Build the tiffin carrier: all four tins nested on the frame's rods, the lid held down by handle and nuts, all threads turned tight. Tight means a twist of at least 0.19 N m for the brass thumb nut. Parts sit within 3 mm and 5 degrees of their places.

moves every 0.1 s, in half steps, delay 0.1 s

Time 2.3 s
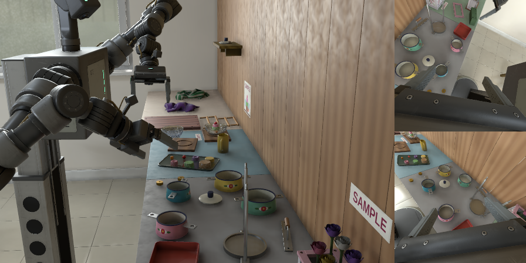C516 R473591513560560554580463453110e384579453 L458575602508578438403492476110e467494700

hold
R500496500 L500496500
R500488500e500488500 L500488500e500488500
R500474500e500474500 L500474500e500474500
R498460501e500460500 L500460500e500460500
R498450501e502452499 L501450502e497452503
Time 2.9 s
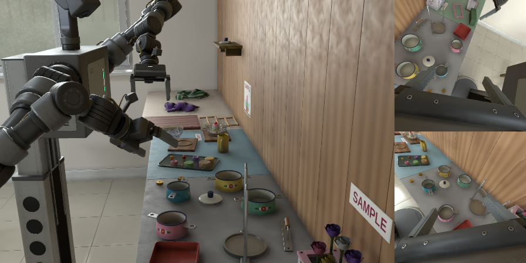C516 R473587513560560554580463453110e384575453 L458571602508578438403492476110e467490700

R498444501e504448499 L501444502e495448504
R500444500e504448499 L498444501e497450503
R501450502e502450499 L498450501e498452501
R500454500e500452500 L500454500e500454500
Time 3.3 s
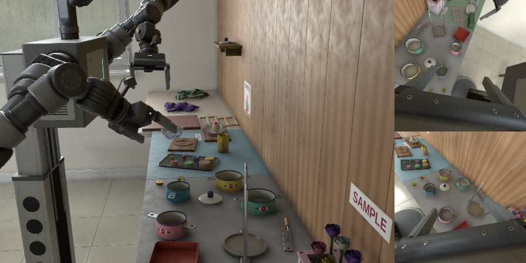C516 R473576513560560554580463453110e384565453 L458560602508578438403492476110e466480700

R500458500e498456501 L500458500e502456499
R500456500e500456500 L500456500e502456499
R500454500e500456500 L500456500e502454499
R500454500e500454500 L500454500e500454500
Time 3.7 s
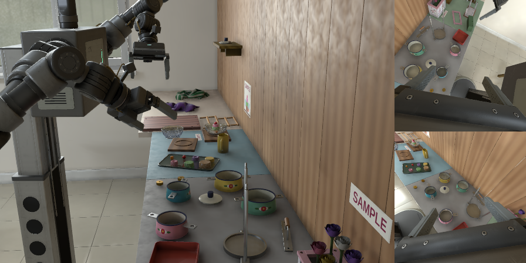C516 R473568513560560554580463453110e384556453 L458551602508578438403492476110e466471700

R500456500e500456500 L500456500e500456500
R500458500e500458500 L500458500e500458500
R500458500e500458500 L500458500e500458500
R501458502e500458500 L500458500e500458500
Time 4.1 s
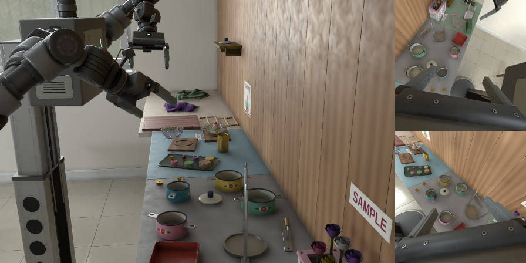C516 R473559513560560554580463453110e384547453 L458543602508578438403492476110e466462700

R501458502e500458500 L500458500e500458500
R498460501e500460500 L499460503e502460499
R498466501e497464503 L499466503e507462497
R500476500e495474504 L500478500e509470495
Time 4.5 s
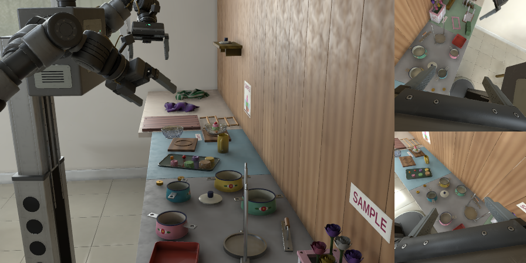C516 R473551513560560554580463453110e384539453 L458535602508578438403492476110e467454700

L500492500e505486496
hold
R500500500 L500498500
hold
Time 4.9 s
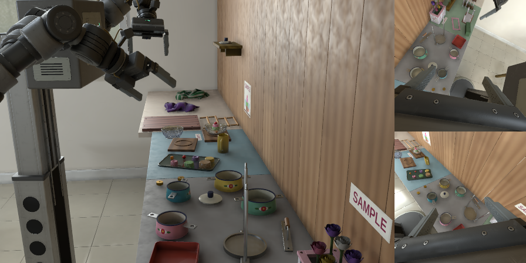C516 R473549513560560554580463453110e384538453 L458533602508578438403492476110e467452700

hold
hold
B499500504
B498500513
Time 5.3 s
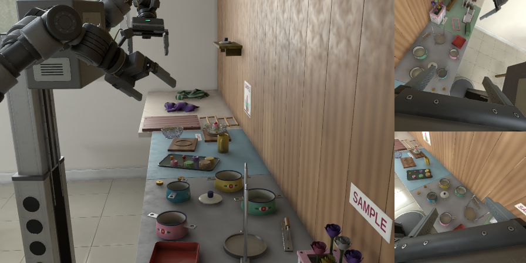C516 R473549513560560554580463453110e384538453 L458533602508578438403492476110e467452700

B497500525
R501498504 Le490486497 B495500537
Le485480495 B493500548
R500498504 L498498505e483478496 B492500558
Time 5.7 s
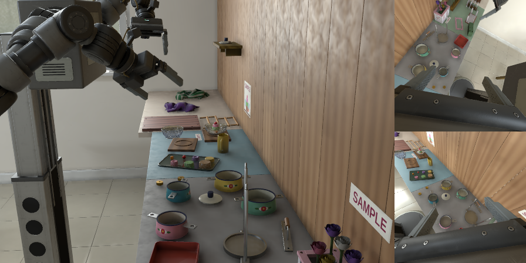C516 R479549522555559559583463460110e398537455 L457533609514578439406492468110e454450708

Le486484497 B491499565
B490499571
R501500502 Le492488495 B489499574
B489499577
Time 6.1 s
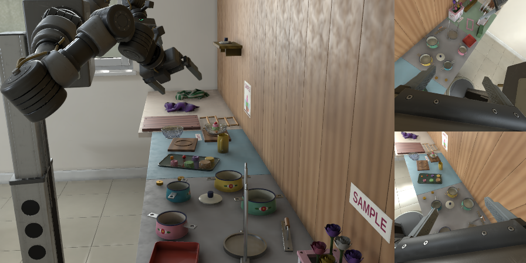C516 R491549544542560568590463477110e426537462 L451533625526578443414492450110e425448721

B489499577
B490499575
B490499572
B491499566
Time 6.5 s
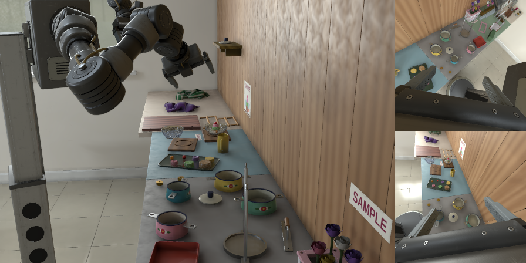C516 R498549572525560576593463499110e454537477 L440533641538578451428492431110e394447728

B491499559
B493499551
R499500496 Le505510507 B494500541
L502500499e509516512 B496500529
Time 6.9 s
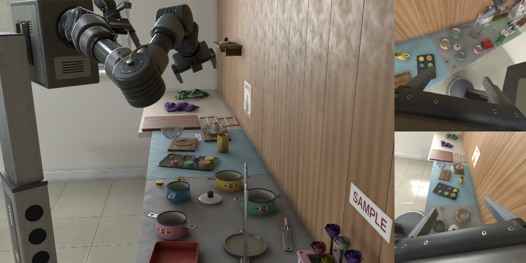C516 R499549593512560579592463515110e470537490 L430533652546578458441492420110e372448729

R501500497 Le509520514 B497500519
hold
R501500497 L501500497e509522514
hold
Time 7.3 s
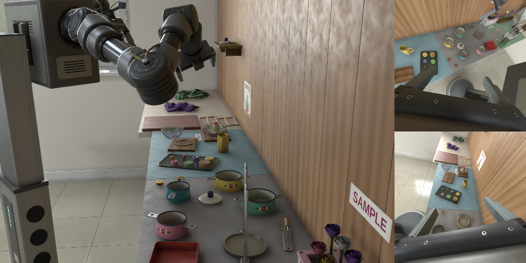C516 R499549598508560580591463519110e473537493 L427533654548578460444492417110e368451731

hold
L501500502
hold
hold
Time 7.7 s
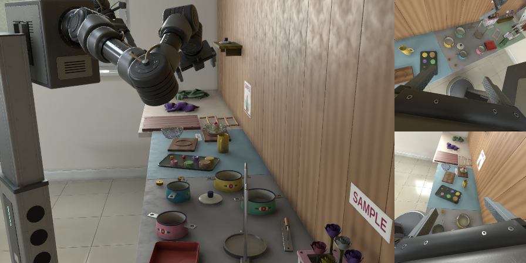C516 R499549598508560580591463519110e473538493 L428533654548578460444492417110e369452732

R500500500
hold
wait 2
R516512496499512503460
R534526494497522503460
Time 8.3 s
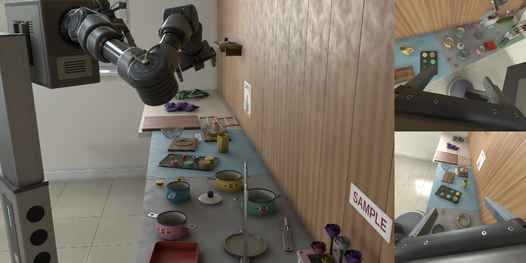C516 R499549598508560580591463518110e473538493 L428533654548578460444492417110e369452732

R548536491496532506460
R553538488496536506460
R555542488495538508460
R557544487495538508460
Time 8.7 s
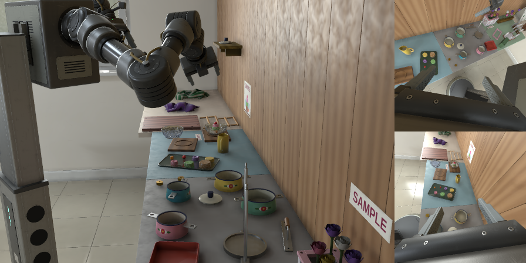C516 R508556596523562575594467499067e473539494 L428533654548578460444492417110e369452732

R557542487496540508466
R555542488496540508500
R557544487496540508500
R557544487498540507500
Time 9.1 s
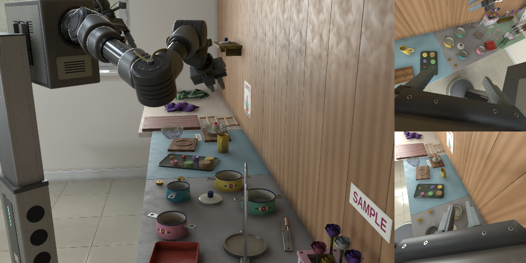C516 R519565594537566565593472475026e475538494 L428533654548578460444492417110e369452732

R556544485499540509500
R555542486499538509500
R553542487499538509500e528466511
R553542487501540508500
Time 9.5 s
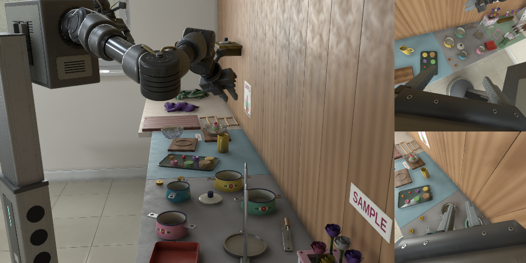C516 R531574591549569553585478451026e479533496 L428533654548578460444492417110e369452732

R554542484501540508500
R554542484503540507500
R552544485503540507500
R548546486503538507500
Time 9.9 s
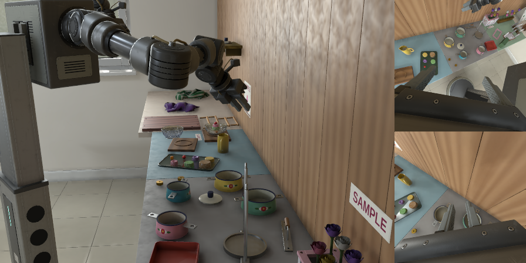C516 R541582588557572539569483430026e484533501 L428533654548578460444492417110e369452732

R544546488503538507500
R540548487503538507500
R536550488505540507500
R534552489505540507500
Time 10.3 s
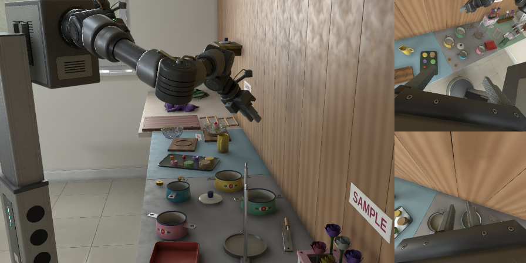C516 R550592585562574525550488414026e486545509 L428533654548578460444492417110e369452732

R533554490505540507500
R528554489505540507500
R524556491507540506500
R520556490507538506500
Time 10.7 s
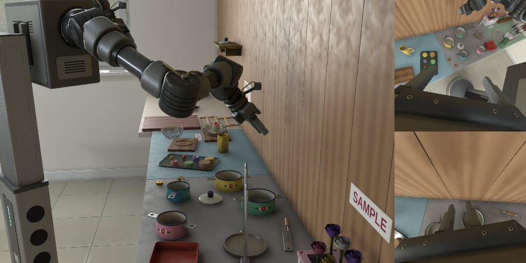C516 R556602583563577511525493403026e488555518 L428533654548578460444492417110e369452732

R516558492508538505500
R514560492508538504500
R511562494508540504500
R508564493508540504500
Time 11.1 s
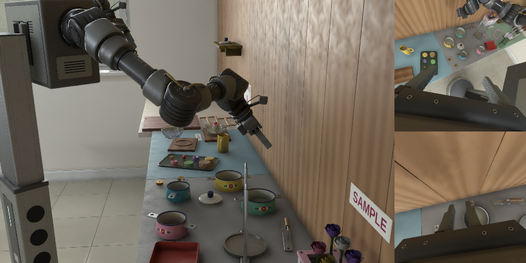C516 R560614582561579499499499400026e487563526 L428533654548578460444492417110e369452732

R504564494508540504500
R500566496509538501500
R499566496509538501500
R498566494509538501500
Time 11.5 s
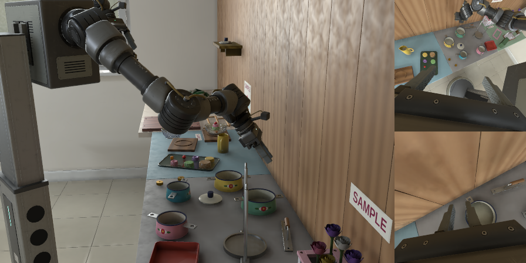C516 R561627581558581487473504404026e485569532 L428533654548578460444492417110e369452732

R497562497509536501500
R497558497506534500500
R497552499506530500500
R497542499506524500500
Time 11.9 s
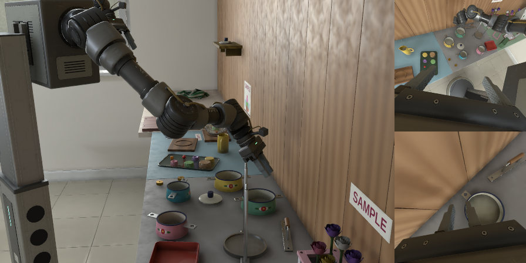C516 R560640580553582478450509414026e484574539 L428533654548578460444492417110e369452732

R499524498504514499500
hold
hold
R500498500500500500500
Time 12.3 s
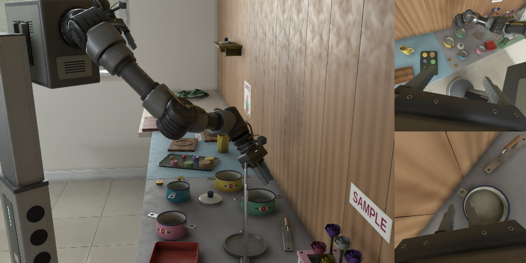C516 R560644580551582475443511419026e484575541 L428533654548578460444492417110e369452732

hold
R500506500
R500520500
R500532500
R500536500
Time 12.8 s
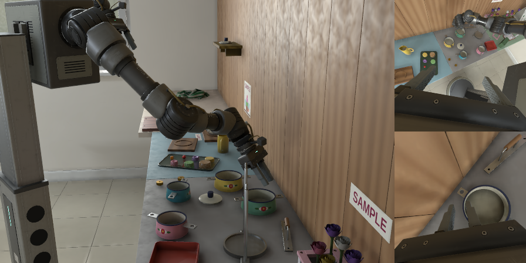C516 R560646580551582475443511419026e484575542 L428533654548578460444492417110e369452732

R501534502
R499532503
R499532503
R498532501
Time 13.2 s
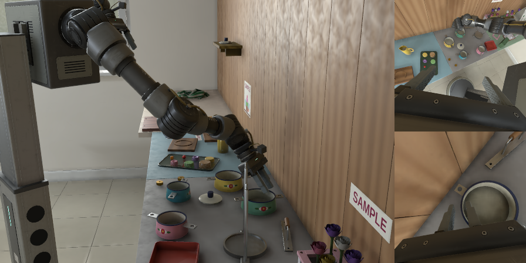C516 R560653580551582475443511419026e484575544 L428533654548578460444492417110e369452732

R498524501
hold
hold
hold
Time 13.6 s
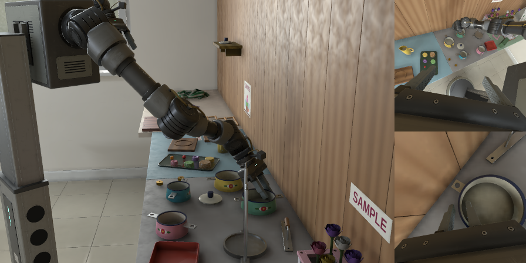C516 R560657580551582475443511419026e484576546 L428533654548578460444492417110e369452732

R499500498500500500474
hold
hold
hold
hold
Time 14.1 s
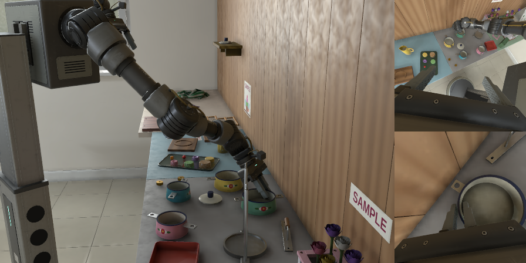C516 R560657580551582475443511419006e484576546 L428533654548578460444492417110e369452732

hold
hold
hold
R500476500500498500500
R499452498500496500500
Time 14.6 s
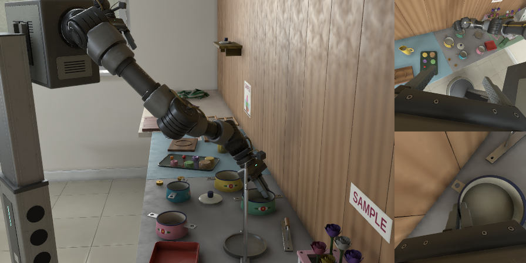C516 R560656580551582475443511419006e484576545 L428533654548578460444492417110e369452732

R495430493500488500500e493490453
R487418488500480500500
R480408480500472500500
R476406475500468500500
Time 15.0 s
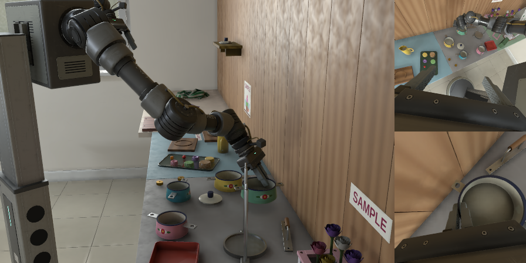C516 R558641578554582482453512413006e482573533 L428533654548578460444492417110e369452732

R475408473498464501500
R475406473498464501500
R474406476498462501500
R474406476498462501500
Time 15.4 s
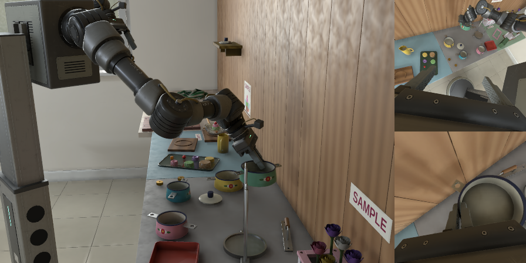C516 R553623573557582495476512404006e480565519 L428533654548578460444492417110e369452732

R474408476499462503500
R473410474501464502500
R474418476500466500500e495420436
R477426479500470500500
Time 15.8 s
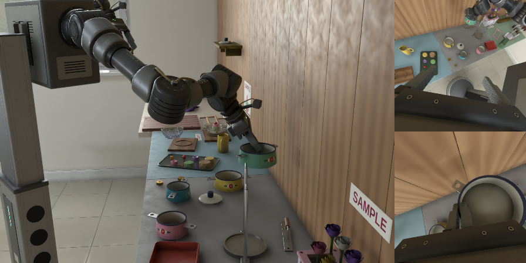C516 R548605568556582509500512401006e480550506 L428533654548578460444492417110e369453732

R481438484498474501500
R485450489498480501500
R490470495498488501500
hold
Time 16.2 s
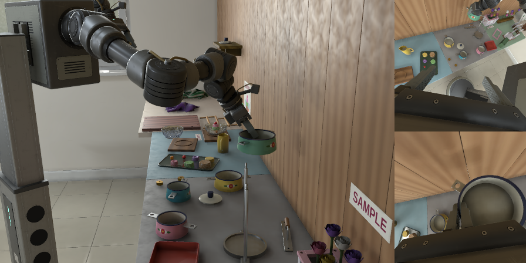C516 R545596565554582517513511402006e479539499 L428533654548578460444492417110e369453732

hold
R500500500500500500500
hold
hold
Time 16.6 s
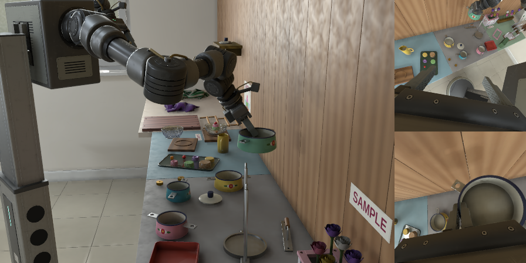C516 R545596565554583517514511402006e479539499 L428533654548578460444492417110e369453732

R488498479500490500500e468520482
R476498453500480500500e435534464
R465500423498472501500
R459500409497468499500
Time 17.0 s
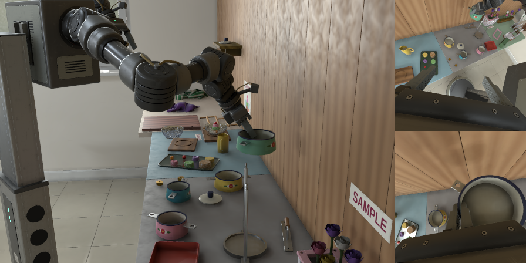C516 R541596558551583523525512404006e469544493 L428533654548578460444492417110e369452732

R454498400499464498500e395528454
R453496398499462498500e403514457
R452496396499460498500e416502465
R454498400497462499500
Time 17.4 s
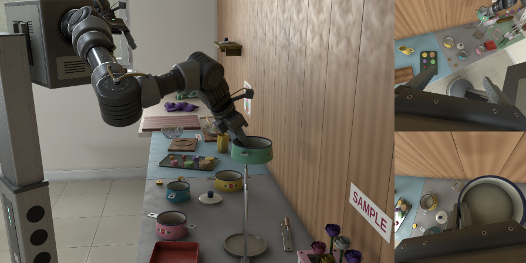C516 R532596538544582536549511413006e449549485 L428533653548578460444492417110e369453732

R457502407498466501500
R463508420500472500500
R476526447500480500500
R488546474497488499500
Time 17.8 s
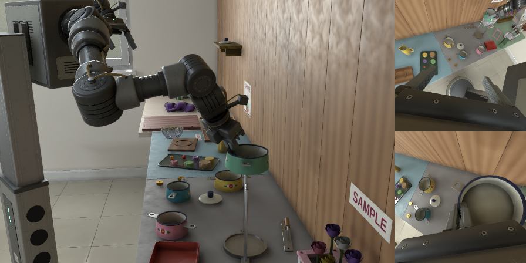C516 R525598522536582544565512425006e441547481 L428533653548578460444492417110e369452732

R495554493
R500546500
R501526502500500500500
hold
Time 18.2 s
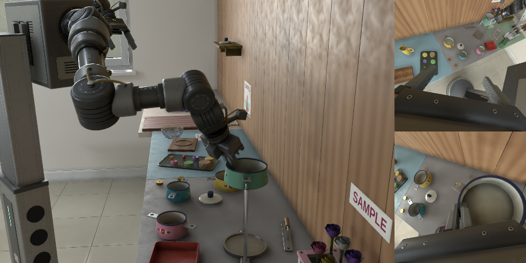C516 R524607521535583544567511426006e440550482 L428533654548578460444492417110e369452732

hold
hold
hold
hold
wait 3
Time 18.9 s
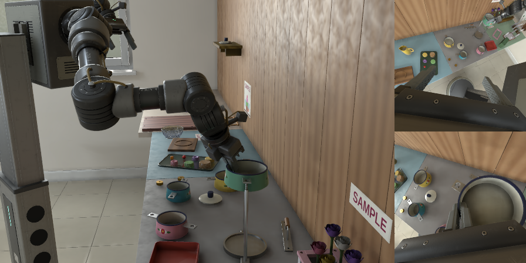C516 R524607521535583544567511426006e440550482 L428533654548578460444492417110e369452732

hold
R498504501499500498500
R498508501
R499510498
R499508498
R500510500
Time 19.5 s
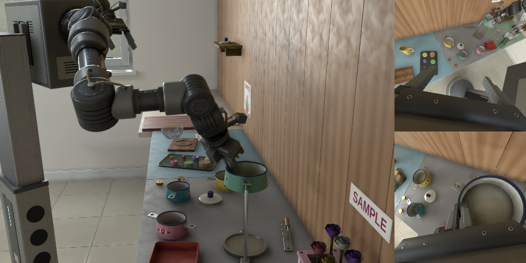C516 R524609521535582544567511426006e440550483 L428533654548578460444492417110e369452732

R498510501
R498510501
R498510501
R500510500
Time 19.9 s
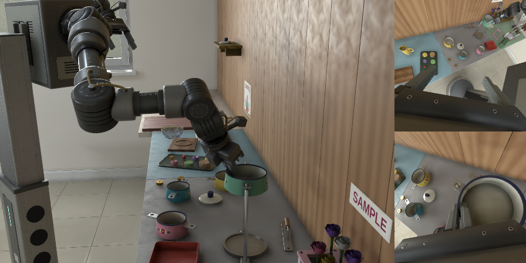C516 R524611521535582544567511426006e440551483 L428533654548578460444492417110e369452732

R500510500
R500510500
hold
R500502500
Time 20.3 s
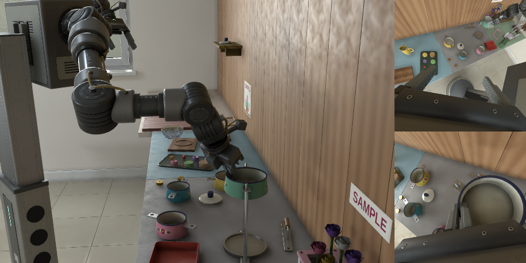C516 R524613521535582544567511426006e440552484 L428533654548578460444492417110e369452732

hold
hold
hold
R497520499
R497544499
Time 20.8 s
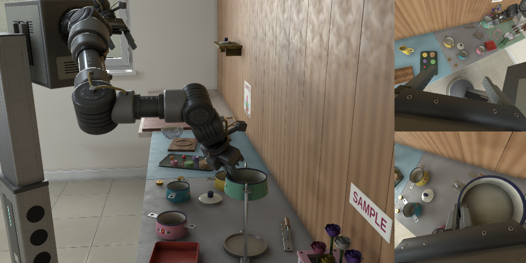C516 R524614521536582544567511426006e440553484 L428533654548578460444492417110e369452732

R498562501
R502568499
R500572500
R499576498
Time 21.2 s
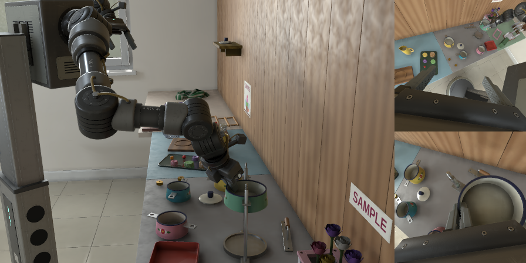C516 R524626521535582544567511426006e440558487 L428533654548578460444492417110e369452732

R498576501e507536525
R498574501e508536527
R498572501e510534526
R500568500e514530525
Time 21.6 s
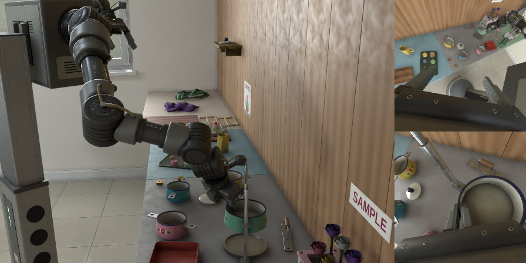C516 R524641521535582545567511426006e442564492 L428533654548578460444492417110e369452732

R499558498
R499546498
R497534499
R500524500
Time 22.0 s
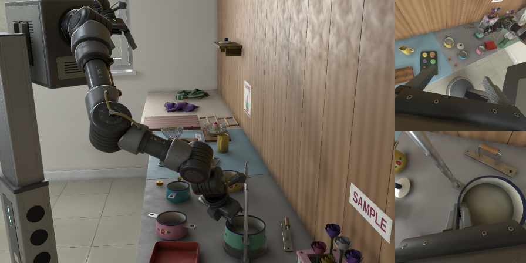C516 R524653521535582544567511426006e445568496 L428533654548578460444492417110e369452732

R498512501
hold
hold
R500498500
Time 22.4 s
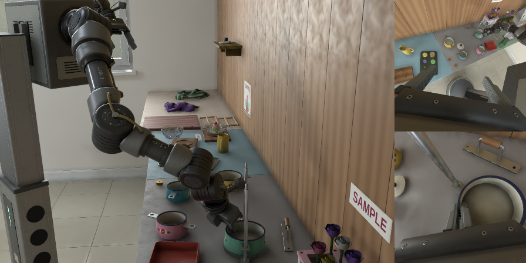C516 R524655521535582544567511426006e445569497 L428533654548578460444492417110e369452732

hold
R500500500500500500514
hold
hold
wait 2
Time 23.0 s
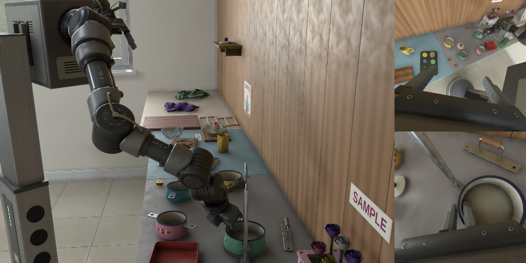C516 R524655521536582544567511426020e445569497 L428533654548578460444492417110e369452732

hold
R500484500
R500458500
R500428500
R498408501e477468468
